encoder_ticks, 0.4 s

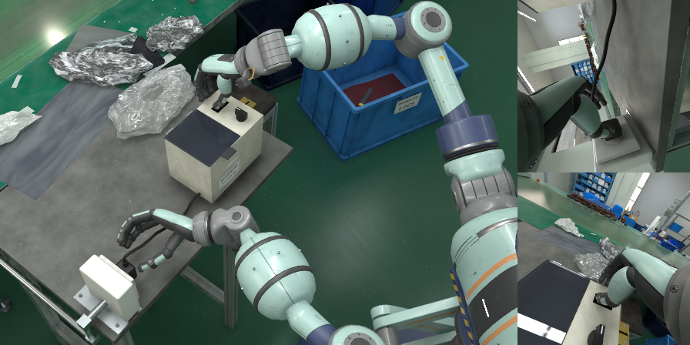R joints -20 116 27 97 79 -64 72, 566 -509 157, 20 7 -98, 73 -68 10, 21, tips 13 28 124, 21 64 125, 4 65 126, -12 65 122. L joints 94 -20 -101 47 -154 58 -167, 722 -193 69, 79 47 -39, -52 85 -4, 45, tips 15 -17 125, 21 -76 125, 4 -77 125, -13 -77 122. Torso joints 129. Camera 571 362 1088, -8 -58 -81, -100 9 4
1820,3363,2360,3149,2947,1325,2864,21,13,28,124,21,64,125,4,65,126,-12,65,122,3119,1820,904,2583,298,2702,148,45,15,-17,125,21,-76,125,4,-77,125,-13,-77,122,129

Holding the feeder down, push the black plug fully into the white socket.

1809,3358,2351,3158,2929,1340,2881,24,18,26,125,21,64,125,4,64,125,-12,64,122,3107,1806,912,2537,300,2627,111,45,15,-17,125,21,-76,125,4,-77,125,-13,-77,122,133
